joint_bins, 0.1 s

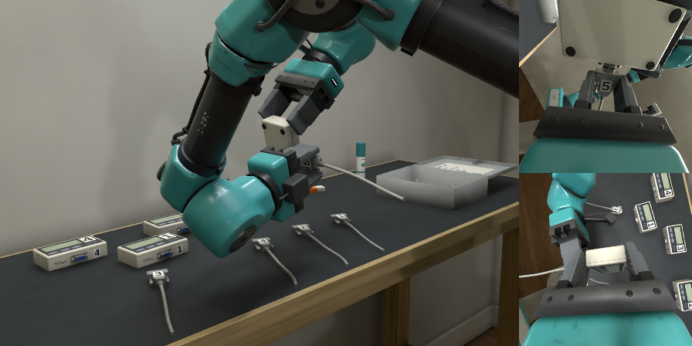R joints -25 36 96 31 25 -78, 631 58 245, 29 66 -70, 95 -31 10, 60. L joints 5 51 92 75 95 -54, 575 82 181, -16 -95 26, 0 26 97, 32. Camera 125 895 369, 54 -81 -21, -84 -55 -2

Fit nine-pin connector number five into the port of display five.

128 128 128 128 128 128 133 128 129 126 129 130 127 59
